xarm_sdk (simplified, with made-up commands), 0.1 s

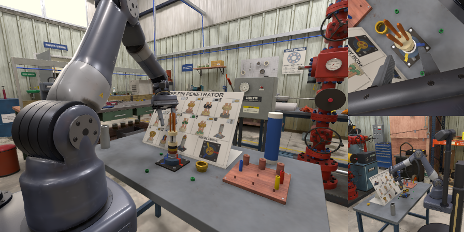R 468 75 168, -24 -46 -86, -88 47 -1, 47. Base. Camera -39 -364 319, 76 62 -18, 63 -78 -1
arm.set_servo_cartesian([468.2, 74.9, 168.4, -179.6, -31.0, -118.4])
arm.set_gripper_position(364)
base.move(0.0, 0.0, 0.0)

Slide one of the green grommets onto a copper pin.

arm.set_servo_cartesian([481.9, 104.8, 156.5, -179.7, -23.3, -123.3])
arm.set_gripper_position(201)
base.move(-0.1, 0.0, 0.0)
